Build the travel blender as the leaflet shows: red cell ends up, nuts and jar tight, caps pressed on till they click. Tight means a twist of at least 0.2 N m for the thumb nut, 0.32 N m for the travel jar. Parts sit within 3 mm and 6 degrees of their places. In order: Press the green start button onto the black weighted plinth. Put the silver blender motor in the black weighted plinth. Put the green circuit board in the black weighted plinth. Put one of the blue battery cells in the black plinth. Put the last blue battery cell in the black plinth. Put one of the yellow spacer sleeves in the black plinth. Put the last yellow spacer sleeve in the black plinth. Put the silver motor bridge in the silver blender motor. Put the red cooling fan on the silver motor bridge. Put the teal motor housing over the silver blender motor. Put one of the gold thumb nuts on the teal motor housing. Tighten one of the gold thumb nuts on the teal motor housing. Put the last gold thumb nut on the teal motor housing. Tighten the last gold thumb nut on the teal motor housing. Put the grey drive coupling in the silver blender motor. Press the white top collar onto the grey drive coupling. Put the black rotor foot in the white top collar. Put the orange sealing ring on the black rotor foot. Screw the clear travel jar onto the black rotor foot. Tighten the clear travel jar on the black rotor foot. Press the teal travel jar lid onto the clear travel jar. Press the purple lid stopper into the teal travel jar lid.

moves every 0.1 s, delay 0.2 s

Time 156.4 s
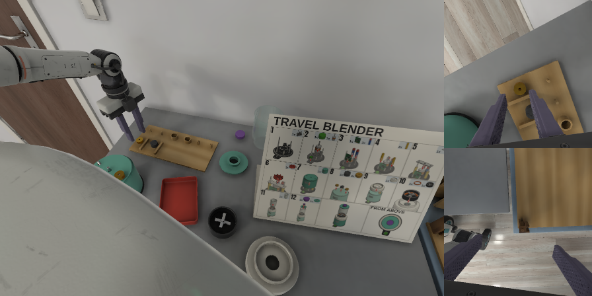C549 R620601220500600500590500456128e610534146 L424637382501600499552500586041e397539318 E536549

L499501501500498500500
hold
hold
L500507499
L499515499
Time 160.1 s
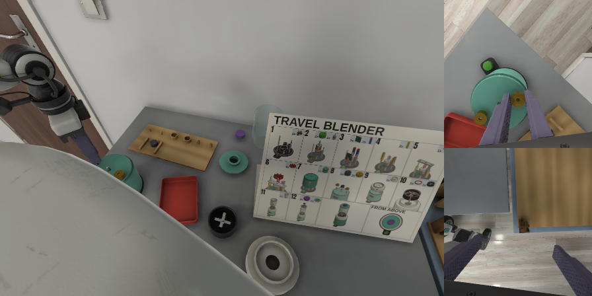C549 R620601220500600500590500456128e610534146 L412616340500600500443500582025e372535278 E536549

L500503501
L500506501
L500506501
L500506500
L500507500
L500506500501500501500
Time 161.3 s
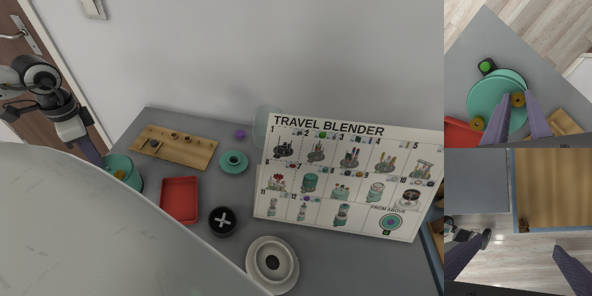C549 R620601220500600500590500456128e610534146 L412621340499600500443499582025e373535279 E536549

L500501500500556500500
L500501500500557500500e499500500
L500501500500557500500
L500501500500556500500e500499500
L499501500500556500500
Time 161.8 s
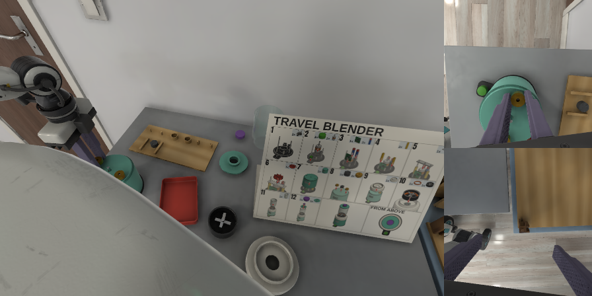C549 R620601220500600500590500456128e610534146 L412621340499600501520500598025e373535279 E536549

L499501500500557500500e500499500
L499501500500557500500
L499500500500556500500e500500500
L499501500500556500500
L499501501500556500500
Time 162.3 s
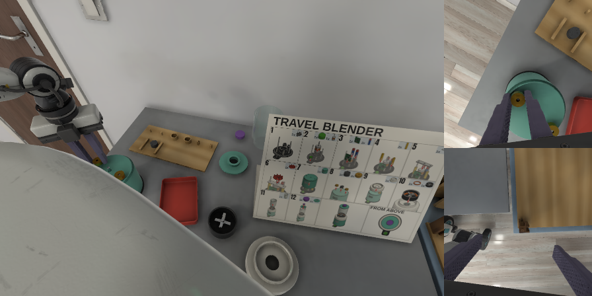C549 R620601220500600500590500456128e610534146 L412621340500600501596499527025e372534279 E536549

L499501501500556500500e500500501
L499501501500557500500
L499501501500557500500
L499501501500556500500e500500501
L500501501500556500500
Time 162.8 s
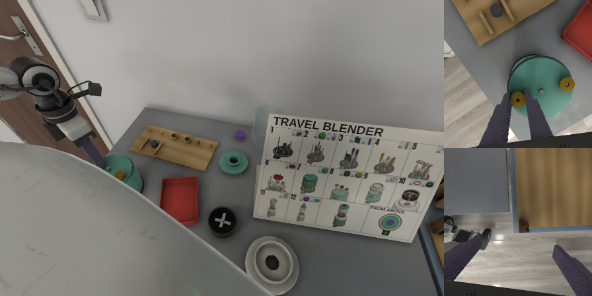C549 R620601220500600500590500456128e610534146 L412621340501600500569499427025e373533279 E536549

L500501501500557500500
L500501501500557500500e500500501
L500501501501556500500
L500501501501556500500
L500501501500557500500e501499503
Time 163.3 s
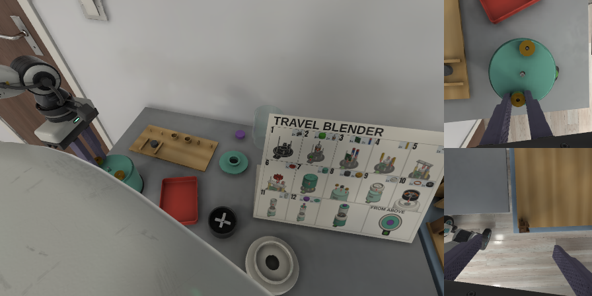C549 R620601220500600500590500456128e610534146 L412621340500600499467499406025e373532280 E536549

L500501501500557500500
L500500501500557500500e500500501
L500500501500557500500
L500500501501552500500
L500500500501532500500e500501499
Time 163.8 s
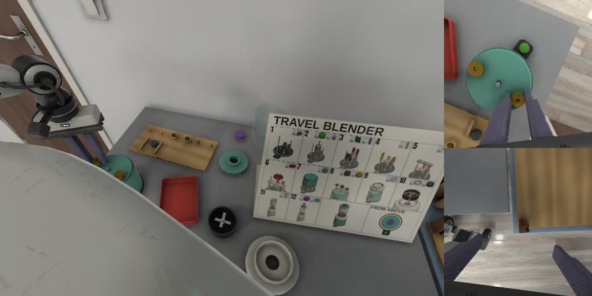C549 R620601220500600500590500456128e610534146 L412621340500600499401500486025e373532280 E536549

hold
L500500500500502500500
hold
hold
L500501500500500500514
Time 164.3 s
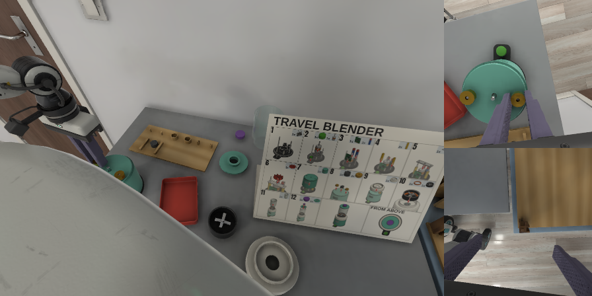C549 R620601220500600500590500456128e610534146 L412621340500600500407500536025e373532280 E536549

L500501500500500500509
hold
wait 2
L500500500
L500500500500496500500
L500500500500476500500
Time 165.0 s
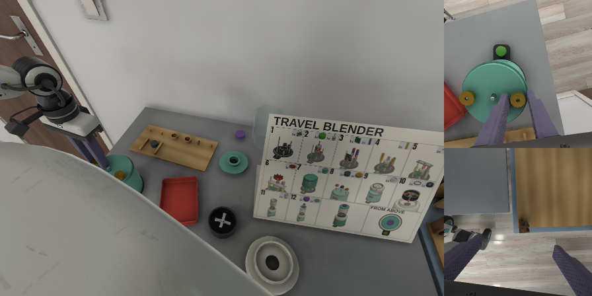C549 R620601220500600500590500456128e610534146 L412622340500600500407500536034e373532280 E536549

L500500500500455500500e500501500
L500500500500447500500
L499500500500446500500e499502498
L500500500500446500500
L500500500500445500500e500502500
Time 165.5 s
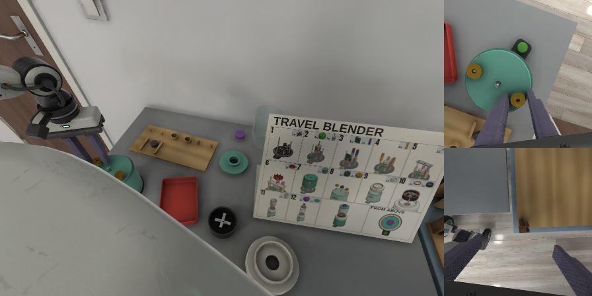C549 R620601220500600500590500456128e610534146 L412622340500600500405500470034e373532280 E536549

L500500500500445500500
L500499500500445500500e500502499
L500500500500446500500
L500500500500446500500
L500500500500445500500e499502498
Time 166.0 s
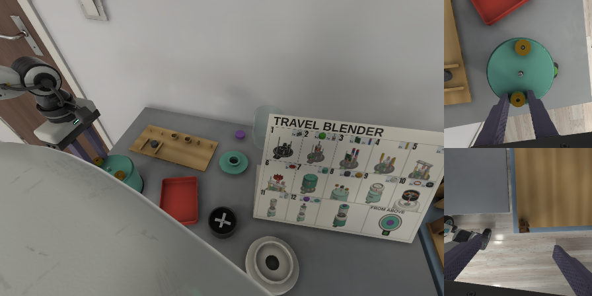C549 R620601220500600500590500456128e610533146 L412621340500600500480500402034e373532280 E536549

L500500500500445500500
L500500500500446500500e499503498
L500500500500446500500
L500500501500445500500
L501500500500445500500e499503499
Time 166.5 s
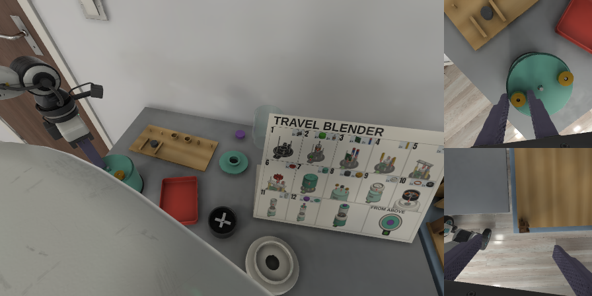C549 R620601220500600500590500456128e610534146 L412621340500600500575500434034e373533279 E536549

L500500500500446500500
L500500500500446500500
L500500500500445500500e500502500
L500500500500445500500
L500500500500446500500e499503499
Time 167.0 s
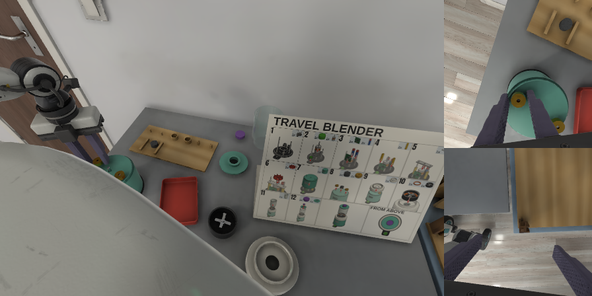C549 R620602220500600500590500456128e610534146 L412622340500600500594499533034e373534279 E536549

L500500500500446500500
L500500500500445501500e500502502
L500500500500445501500
L500500500500446500500e499502500
L500500500500450500467
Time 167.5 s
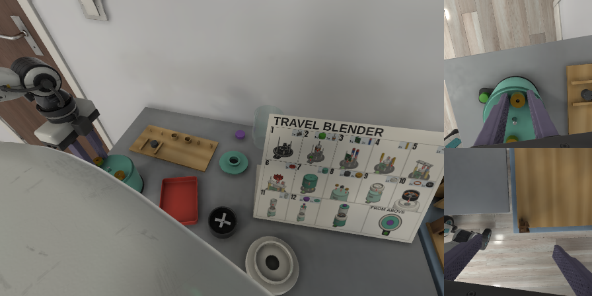C549 R620601220500600500590500456128e610534146 L412622340499600501517500598034e373535279 E536549

L500500500500469500500
L500500500500489500500
hold
hold
L500500500500501500500
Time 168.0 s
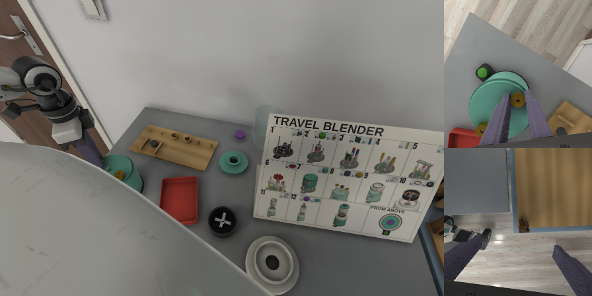C549 R620601220500600500590500456128e610534146 L412621340499600500459499591025e373535279 E536549

hold
hold
L500500500500523500500e499501499
L500500500500547500500
L500500501500554500500e499500501
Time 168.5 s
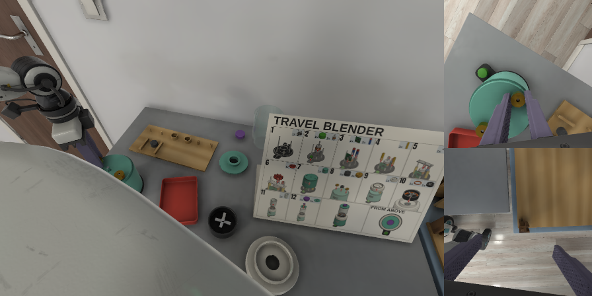C549 R620601220500600500590500456128e610534146 L412621340499600500464499593025e373535279 E536549

L500500501500554500500
L500500501500555500500
L500500500500555500500e499500499
L500500500500554500500
L500500500500554500500
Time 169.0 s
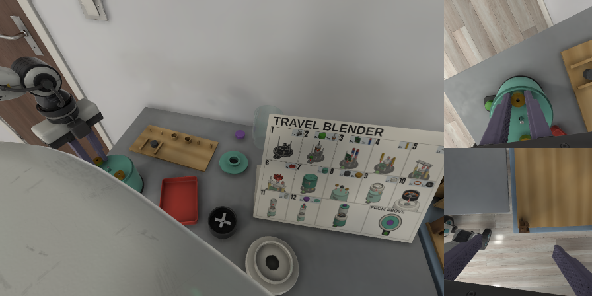C549 R620601220500600500590500456128e610534146 L412622340500600500563500578025e373534279 E536549

L500500500500555500500e500498500
L500500500500555500500
L500500500500555500500e500502501
L500500500500554500500
L500500500500554499500
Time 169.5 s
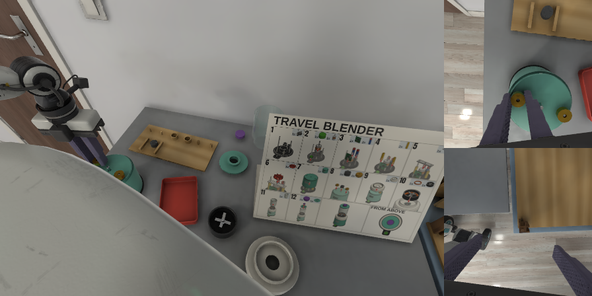C549 R620601220500600500590500456128e610534146 L412621340500600500599500484025e373533279 E536549

L500500500500555499500e500498500
L500500500500555500500
L500500500500554500500e500502501
L500500500500554500500
L500500500500555500500
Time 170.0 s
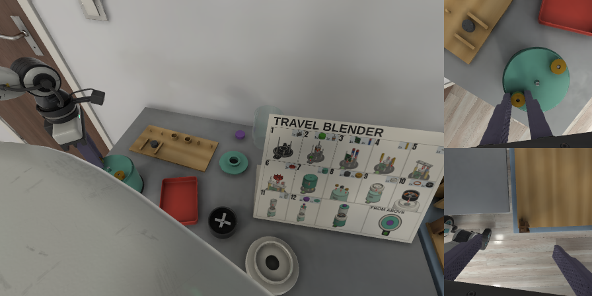C549 R620601220500600500590500456128e610534146 L412622340501600500535500406024e373533279 E536549

L500500500500555500500e501499502
L500500500500555500500
L500500500500554500500
L500500500500554500500e499500499
L500500500500555500500
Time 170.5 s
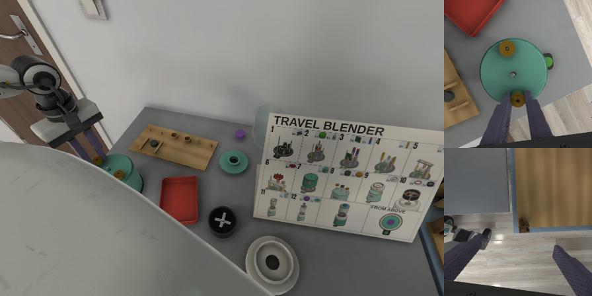C549 R620601220500600500590500456128e610534146 L412621340500600499435500424024e373532280 E536549

L500500500500555500500
L500500500500554500500e500499500
L500500500500550500500
L500500500500531500500
L500500500500511500500
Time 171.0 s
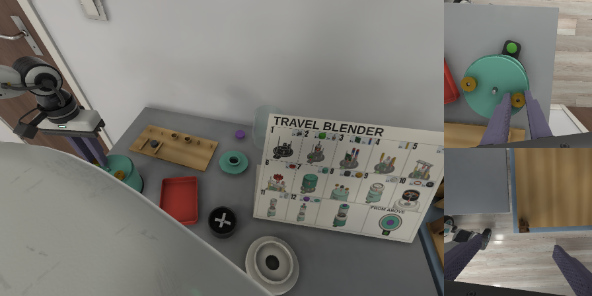C549 R620601220500600500590500456128e610534146 L412622340499600499402500517024e373531280 E536549

hold
hold
L500500500500500500514
L500500500500500500509
hold
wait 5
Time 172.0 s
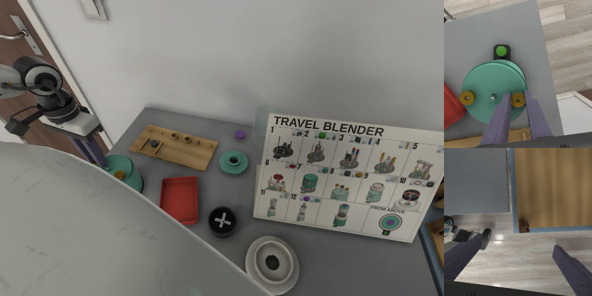C549 R620601220500600500590500456128e610534146 L412622340499600500407500535024e373531281 E536549

L500500500500496500500
L500500500500476500500e500503500
L500500500500456500500
L500500500500447500500e500502500
L500500500500445500500
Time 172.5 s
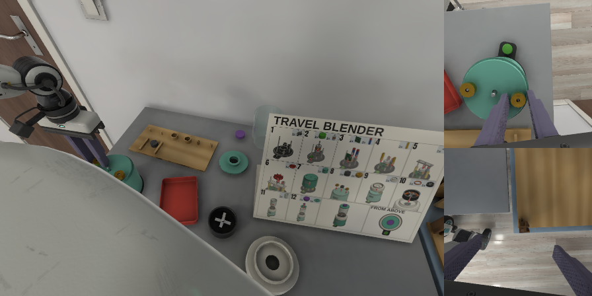C549 R620601220500600500590500456128e610534146 L412622340499600499401500510033e373531281 E536549

L500500500500445500500e499502498
L500500500500446500500
L500500500500446500500e499502498
L500500500500445500500
L500500501500445500500
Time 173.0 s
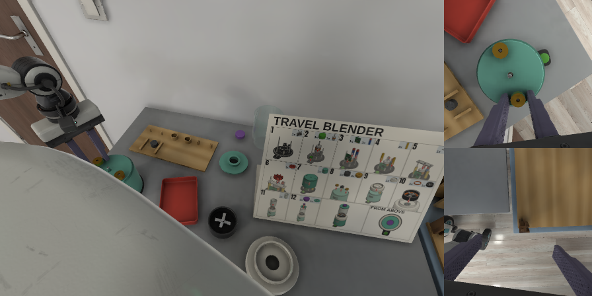C549 R620601220500600500590500456128e610534146 L412622340500600499441500419033e373532280 E536549

L500500500500446500500e499502498
L500500500500446500500
L500500500500445500500e500502499
L500500500500445500500
L500500500500446500500e499503498
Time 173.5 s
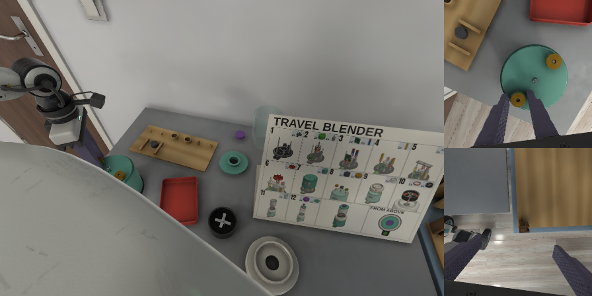C549 R620602220500600500590500456128e610534146 L412622340501600500542499409033e373533280 E536549

L500500500500446500500
L500500500500445500500
L500500500500445500500e500503500
L500500500500446500500
L500500500500446500500
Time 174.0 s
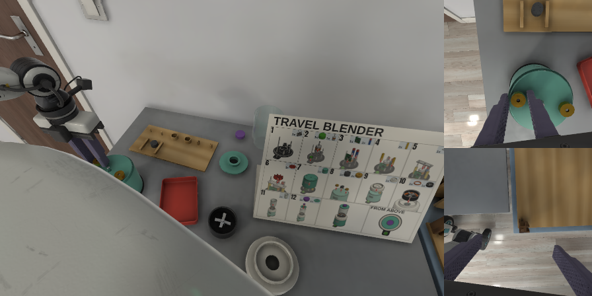C549 R620601220500600500590500456128e610534146 L412622340501600500600499492033e373533279 E536549

L500500500500445500500e500504501
L500500500500445500500
L500500500500446500500
L500500500500446500500e500502502
L500500500500445500500
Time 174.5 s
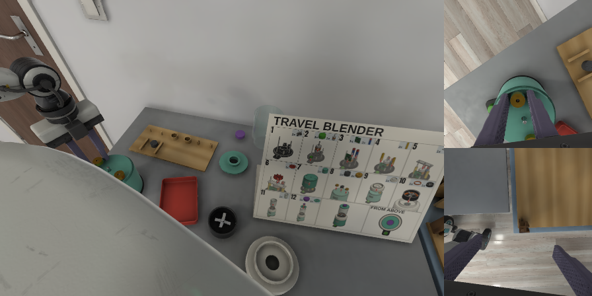C549 R620601220500600500590500456128e610534146 L412622340500600501556499583033e373535279 E536549

L500500500500445500500e500502502
L500500500499450500467
L500500500499469500500
hold
L500500500500499500500
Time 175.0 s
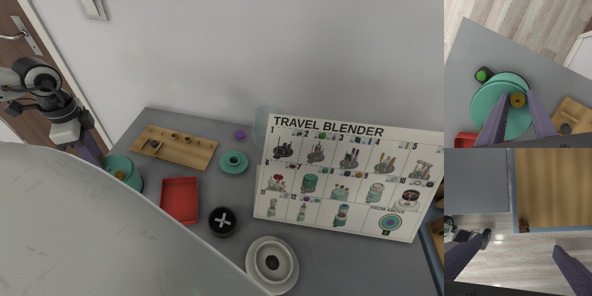C549 R620601220500600500590500456128e610534146 L412622340500600500462500593033e373535279 E536549

hold
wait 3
L500500500500523500500e499502499
L500500500501547500500
L500500500501554500500e500499500
L500500500500554500500
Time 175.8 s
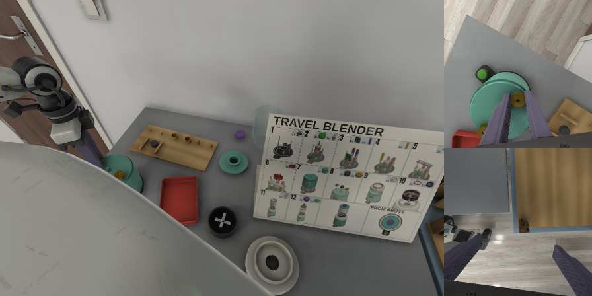C549 R620601220500600500590500456128e610534146 L412622340500600500473500596024e373535279 E536549

L500500500500555500500e499500499
L500500500500555500500
L500500500500555500500
L500500500500555500500e500500501
L500500500500554500500
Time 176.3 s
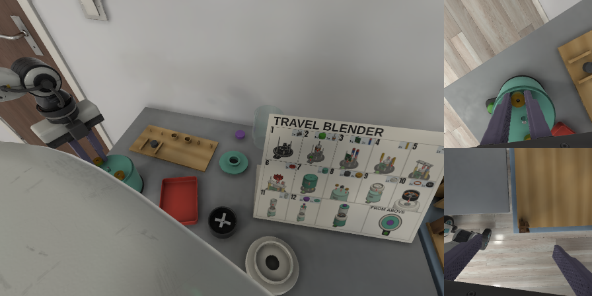C549 R620601220500600500590500456128e610534146 L412622340500600500570500571024e373534279 E536549

L500500500500554500500
L500500500500555500500e500499500
L500500500500555500500
L500500500500555500500e500500500
L500500500500555500500
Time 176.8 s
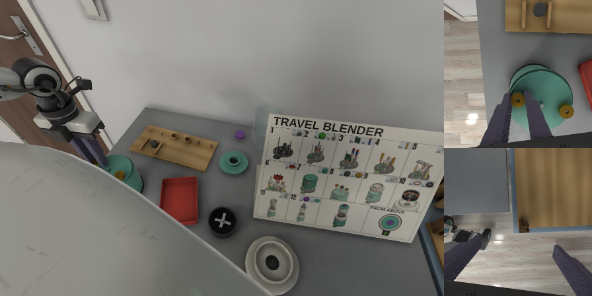C549 R620601220500600500590500456128e610534146 L412622340500600500597500474024e373533279 E536549

L500500500500554500500
L500500500500554500500e499500499
L500500500500555500500
L500500500500555500500
L500500500500555500500e501500502
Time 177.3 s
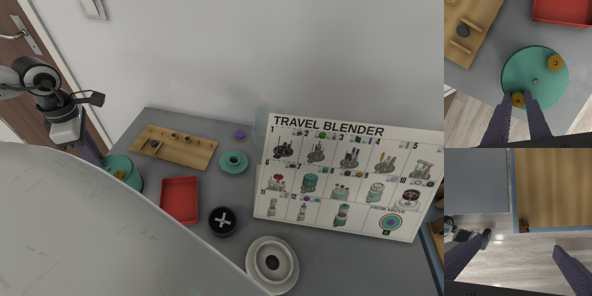C549 R620601220500600500590500456128e610534146 L412622340500600500525500403024e373533280 E536549

L500500500500555500500
L500500500500555500500e501500502
L500500500500554500500
L500500500500554500500e501500502
L500500500500555500500
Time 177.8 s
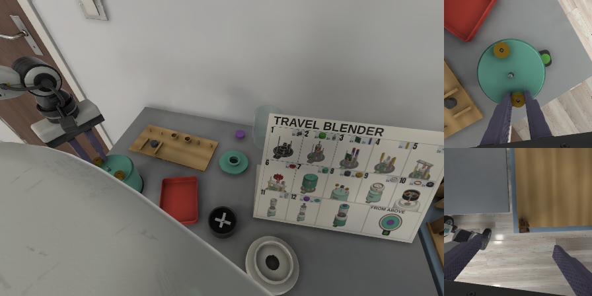C549 R620601220500600500590500456128e610534146 L412622340500600500427500431024e373532280 E536549

L500500500500555500500e501500502
L500500500500551500500
L500500500500531500500
L500500500500510500500
hold
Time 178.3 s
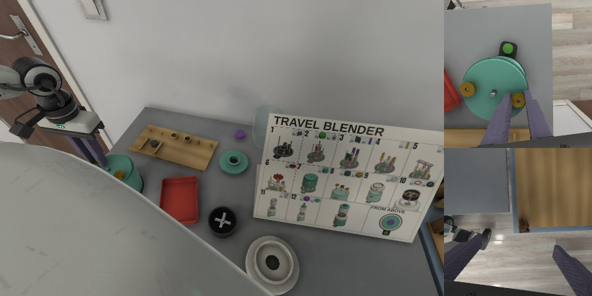C549 R620601220500600500590500456128e610534146 L412622340500600500404500527024e373531280 E536549

hold
L500500500500500500514
L500500500500500500510
hold
hold
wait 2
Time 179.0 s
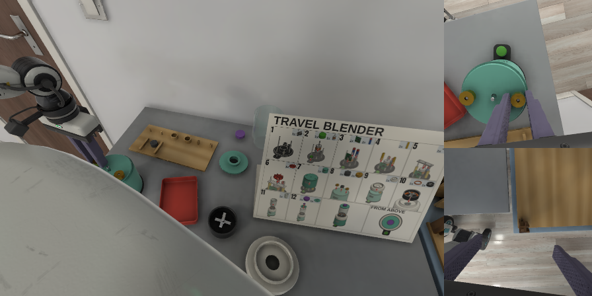C549 R620601220500600500590500456128e610534146 L412622340500600500407500536034e373531280 E536549

L500500500500487500500
L500500500500464500500e500503500
L500500500500449500500
L500500500500444500500e500503500
L500500500500444500500
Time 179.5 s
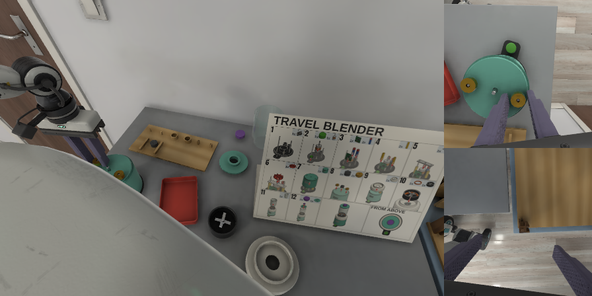C549 R620601220500600500590500456128e610534146 L412622340500600500400500500034e373531280 E536549

L500500501500444500500
L500500500500443500500e500503500
L500500500500443500500
L500500500500444500500
L500500500500444500500e499502498
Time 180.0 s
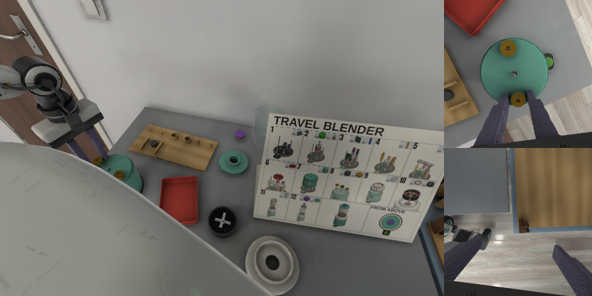C549 R620601220500600500590500456128e610534146 L412621340500600500454500411034e373532280 E536549

L500500500500444500500
L500500500500444500500e499502498
L500500500500444500500
L500500500500444500500e499502498
L500500500500443500500
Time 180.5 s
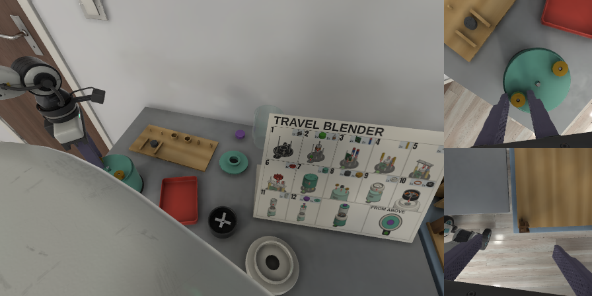C549 R620601220500600500590500456128e610534146 L412622340500600500557500418034e373533280 E536549

L500500500501443500500e500502499
L500500500500444500500
L500500500500444500500e500502500
L500500500500457500467
L500500500500480500500
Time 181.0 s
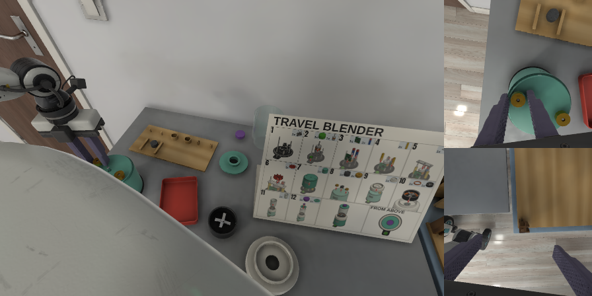C549 R620601220500600500590500456128e610534146 L412622340501600500599499513034e373534279 E536549

hold
hold
hold
hold
L500500500500512500500
L500500500500532500500e500502501
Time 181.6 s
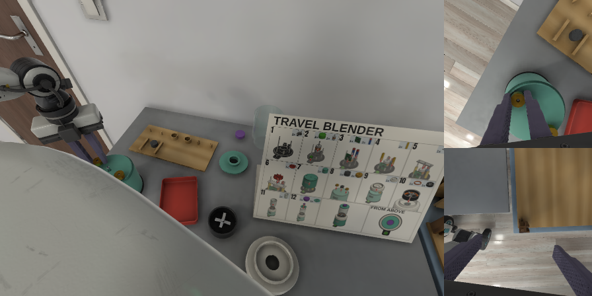C549 R620601220500600500590500456128e610534146 L412622340500600501591499541024e373534279 E536549

L500500500500546500500
L500500500500550500500
L500500500500550500500e500500501
L500500500500550500500
L500500500500551500500
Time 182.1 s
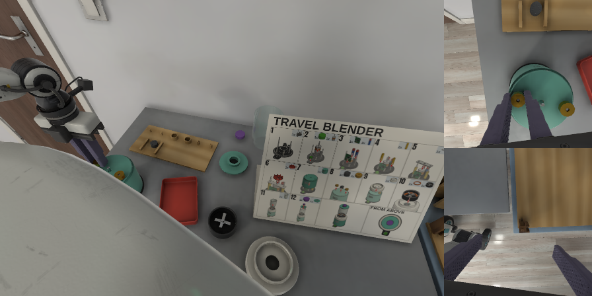C549 R620602220500600500590500456128e610534146 L412622340501600500596499471024e373534279 E536549

L500500500500551500500e500499500
L500500500500550500500
L500500500500550500500
L500500500500551500500e500500501
L500500500500551500500
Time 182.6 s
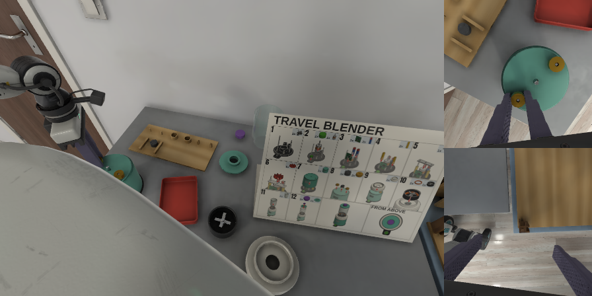C549 R620601220500600500590500456128e610534146 L412621340500600500529499404024e373532280 E536549

L500501500500546500500
L500502500500537499500
L500503500500532499500e500502500
L500503500500531500500
L500503500500532500500
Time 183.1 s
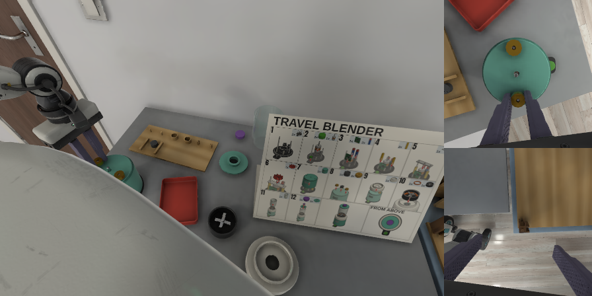C549 R620601220500600500590500456128e610534146 L412622340500600499449500414024e373532281 E536549

L500502500500532500500
L500502500500524500500
L500502500500511500500
L500501500500503500500
hold
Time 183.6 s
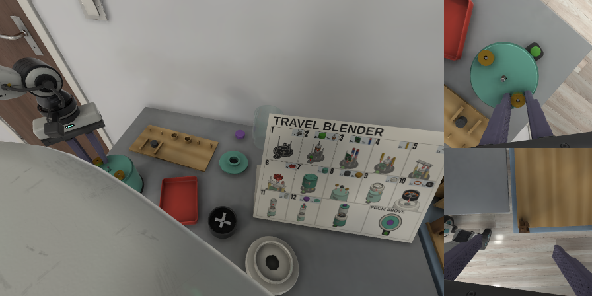C549 R620601220500600500590500456128e610534146 L412622340500600500414500449025e373531281 E536549

hold
L500501500500510500500e500504500
L500501500500519500500
L500501500500522500500
L500501500500521500500
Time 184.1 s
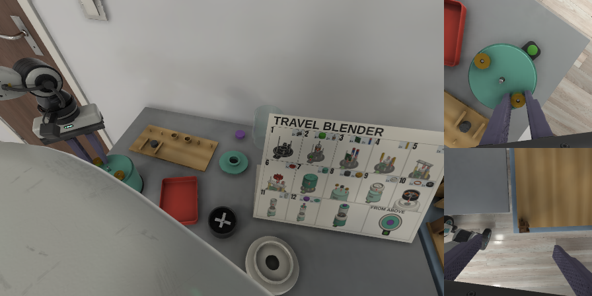C549 R620601220500600500590500456128e610534146 L412622340500600500408500460025e373532280 E536549

L500501500500513500500
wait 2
L500499500
L500498500500501500514
L500498500500501500510
hold
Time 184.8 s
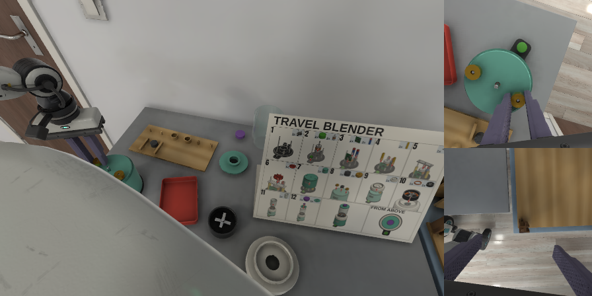C549 R620601220500600500590500456128e610534146 L412622340500600500402500482024e373531280 E536549

hold
hold
hold
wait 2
L500492500
L500483501500499500500
